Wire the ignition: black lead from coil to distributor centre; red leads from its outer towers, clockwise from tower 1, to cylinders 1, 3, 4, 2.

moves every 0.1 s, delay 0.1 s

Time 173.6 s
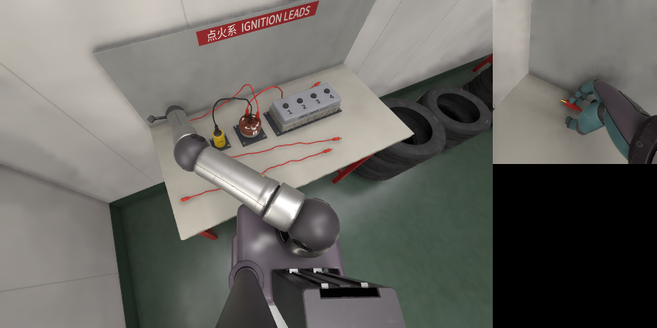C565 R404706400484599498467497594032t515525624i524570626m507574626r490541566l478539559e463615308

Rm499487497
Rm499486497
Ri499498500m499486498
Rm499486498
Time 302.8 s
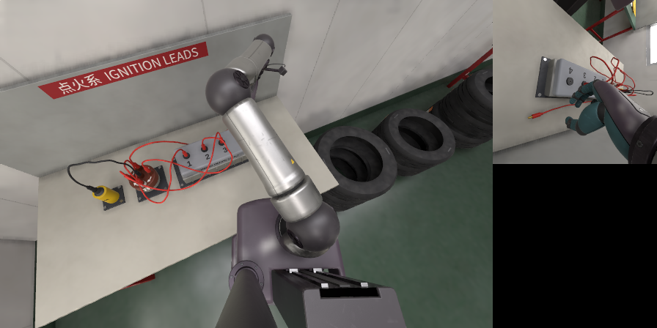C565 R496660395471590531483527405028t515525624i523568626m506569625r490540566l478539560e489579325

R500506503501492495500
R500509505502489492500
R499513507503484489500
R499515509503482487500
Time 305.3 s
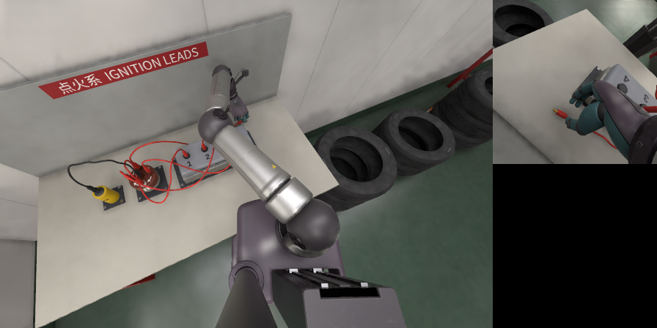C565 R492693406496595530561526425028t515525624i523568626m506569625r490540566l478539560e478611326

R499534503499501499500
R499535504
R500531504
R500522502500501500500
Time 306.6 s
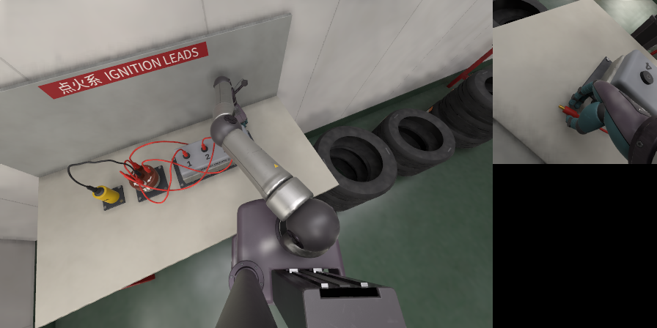C565 R491707408497596529560525424019t515529624i523562626m507563625r490540566l478539560e484622330

Rt500503500i500494499m500495500
Rt500504500i500493499m500495500
Rt500506500i500494500m500495501
Rt500501500i500499500m500496500
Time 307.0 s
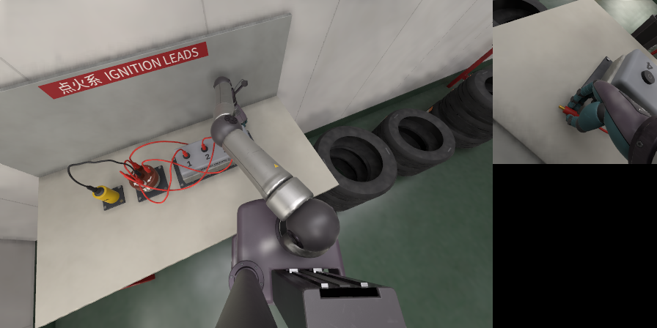C565 R491708408497596529560525424011t515530625i524556626m506557625r490540566l478539560e484623330

Rt500507498i499498499m500499499r500500499l501500499
Rt500509497i499498498m500499498r500500497l501501498
Rt500512497i499495498m499497498l501500497
Rt500510498r500500497l500500498
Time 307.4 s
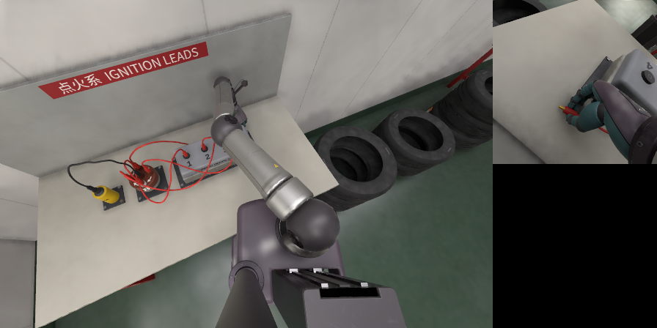C565 R491708408497596529560525424010t515531625i524556625m506557625r490540564l479539558e484623330

Rm500495499r500501498l500501498
R501499498m500496499r500501498
R501497498
R501493499
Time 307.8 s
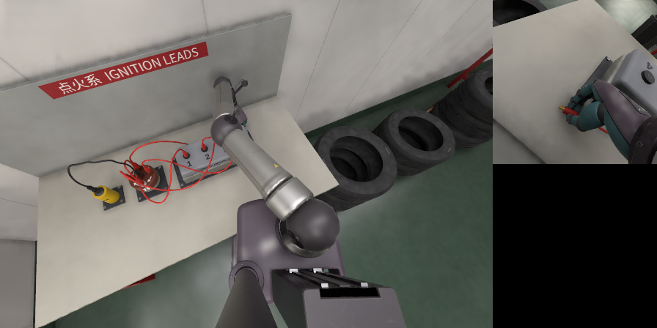C565 R491708408497596529560525424010t515531625i524555625m506556625r490541562l479540556e484622330

R501483499
R501473499
R501468498
R501470498
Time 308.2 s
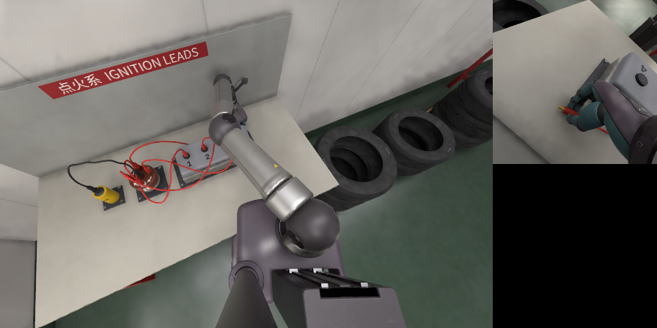C565 R491702408497596529559525424010t515531625i524556625m506557625r490541562l479540556e482618329

R501479498
R501487499
hold
hold
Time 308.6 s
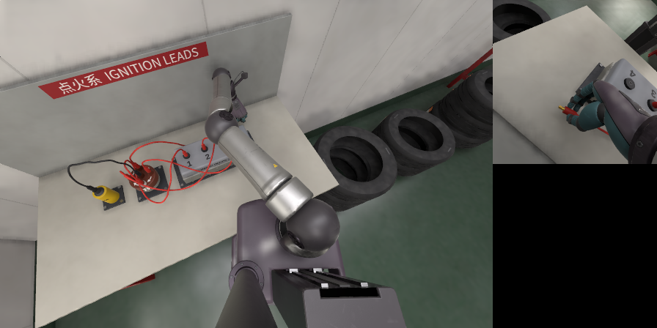C565 R491697408497596529560525424010t515531625i524555625m506557626r490541562l479540556e481615328

Rt502510497
hold
R502499499
R506500500499499500500
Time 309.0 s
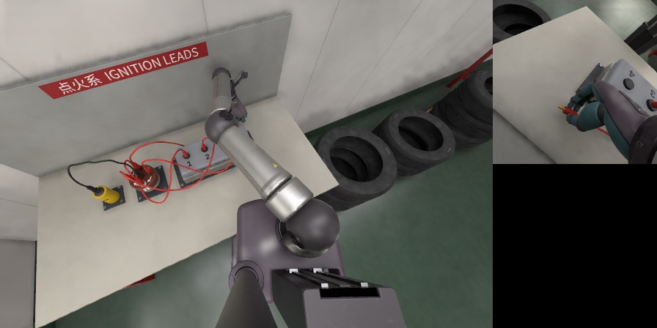C565 R491697408497596529560525424010t515532625i524556625m506557626r490541562l479540556e481615328

R511501500498498498500
R521503501495495496500
R529505501493493494500
R534510499491492492500
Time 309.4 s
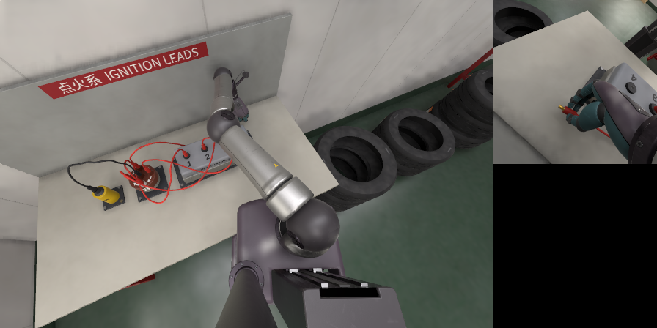C565 R496697408499597525563520425010t515532625i524556625m506557626r490541562l479540556e484617330

R534514496491491491500
R531517493491492492500
R526519491492492493500
R519518491494495495500
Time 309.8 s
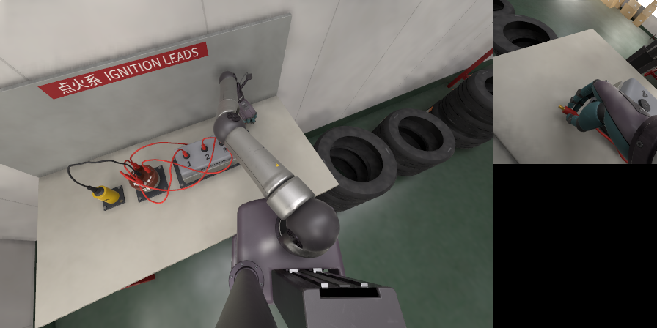C565 R505702407506598516571507430010t515532625i524556625m506557626r490541562l479540556e487623332

R512516493496496496500
R506512496
R503508498
R502504499
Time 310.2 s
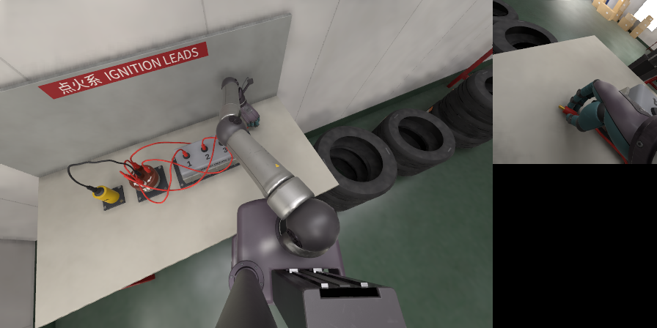C565 R508707405509599513573502432010t516532625i524556625m506557625r490541562l479540556e488626332

hold
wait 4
R501500498
hold
hold
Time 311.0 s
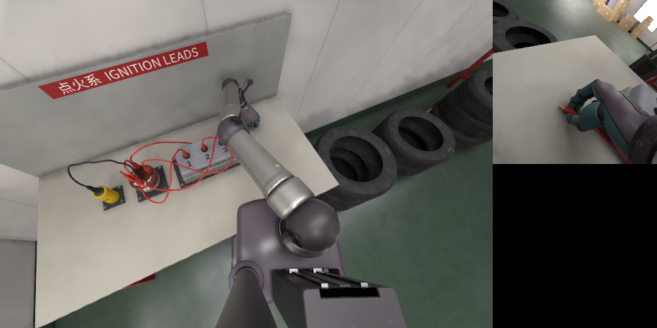C565 R508707405509599513573502432010t516531625i524556625m506556625r490541562l479540556e488627332

hold
R501502498t500505499i500498500m500498499
R501503498t499500500i500499500m500500501
R501504498t500498500i500502500m500502500
Rt500497500i500504500m500504500
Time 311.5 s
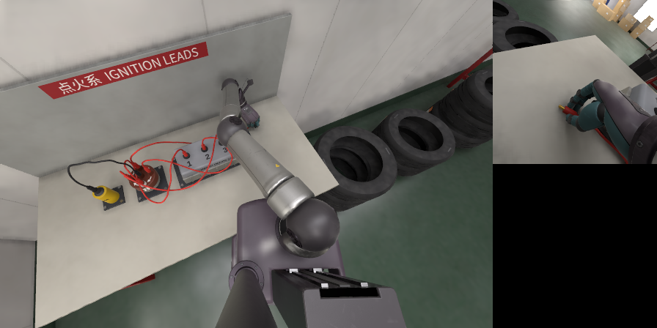C565 R508708405509599513573503432011t516530625i524556626m506557626r490541562l479540556e488627333

R501503499
hold
Rm500503501
Rt500501499
